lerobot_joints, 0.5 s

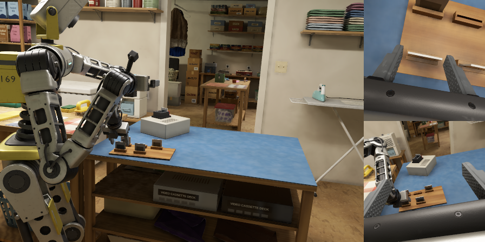R joints 10 19 16 139 -89 78 -26, 356 -119 1161, 39 92 -7, 92 -39 1, 110. L joints 75 36 -122 126 48 -101 -9, 297 233 837, 21 52 -83, 93 -36 0, 63. Torso joints 454. Base. Camera 262 -1207 1280, 22 95 -22, 98 -21 5
{"right_j1.pos": 9.7, "right_j2.pos": 18.7, "right_j3.pos": 15.7, "right_j4.pos": 139.1, "right_j5.pos": -88.7, "right_j6.pos": 78.4, "right_j7.pos": -26.2, "right_grip.pos": 100, "left_j1.pos": 75.2, "left_j2.pos": 35.7, "left_j3.pos": -121.7, "left_j4.pos": 126.1, "left_j5.pos": 48.3, "left_j6.pos": -100.8, "left_j7.pos": -9.0, "left_grip.pos": 58, "t1.pos": 453.9, "forward.pos": 0.0, "left.pos": 0.0, "turn_left.pos": 0.0}

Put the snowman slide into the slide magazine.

{"right_j1.pos": 9.7, "right_j2.pos": 18.7, "right_j3.pos": 15.7, "right_j4.pos": 139.1, "right_j5.pos": -88.7, "right_j6.pos": 78.4, "right_j7.pos": -26.2, "right_grip.pos": 100, "left_j1.pos": 75.2, "left_j2.pos": 35.7, "left_j3.pos": -121.6, "left_j4.pos": 126.0, "left_j5.pos": 48.5, "left_j6.pos": -100.8, "left_j7.pos": -8.9, "left_grip.pos": 42, "t1.pos": 453.9, "forward.pos": 0.0, "left.pos": 0.0, "turn_left.pos": 0.0}
